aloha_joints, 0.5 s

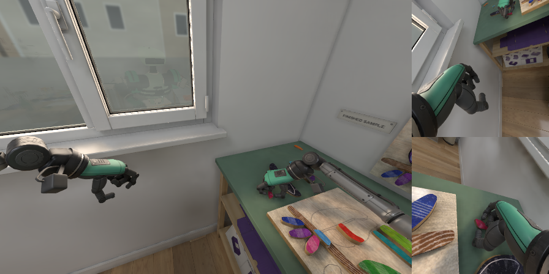R joints 56 46 -45 74 93 -74 -65, 560 -246 795, 0 0 -100, 22 97 1, 16, tips 17 25 106, 17 68 107, 6 44 74, -10 40 66, -22 39 60. L joints 75 90 -64 126 95 -55 -6, 437 270 945, -1 0 -100, -77 64 1, 17, tips 17 -25 106, 17 -69 108, 6 -43 74, -10 -40 66, -21 -39 60. Torso joints 214. Base. Camera 166 4 1290, 88 4 -48, 4 -100 -1
[1.315, 1.579, -1.118, 2.194, 1.656, -0.963, -0.096, 0.18, 0.017, -0.025, 0.106, 0.017, -0.069, 0.108, 0.006, -0.043, 0.074, -0.010, -0.040, 0.066, -0.021, -0.039, 0.060, 0.972, 0.805, -0.781, 1.295, 1.625, -1.298, -1.142, 0.17, 0.017, 0.025, 0.106, 0.017, 0.068, 0.107, 0.006, 0.044, 0.074, -0.010, 0.040, 0.066, -0.022, 0.039, 0.060, 0.214, 0.000, 0.000, 0.000]

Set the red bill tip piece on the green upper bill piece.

[1.316, 1.577, -1.117, 2.194, 1.655, -0.965, -0.095, 0.18, 0.017, -0.025, 0.106, 0.017, -0.070, 0.108, 0.006, -0.043, 0.074, -0.010, -0.040, 0.066, -0.021, -0.039, 0.059, 0.968, 0.806, -0.781, 1.296, 1.625, -1.296, -1.142, 0.08, 0.017, 0.030, 0.106, 0.017, 0.062, 0.108, 0.006, 0.044, 0.074, -0.010, 0.041, 0.065, -0.021, 0.039, 0.059, 0.213, 0.000, 0.000, 0.000]
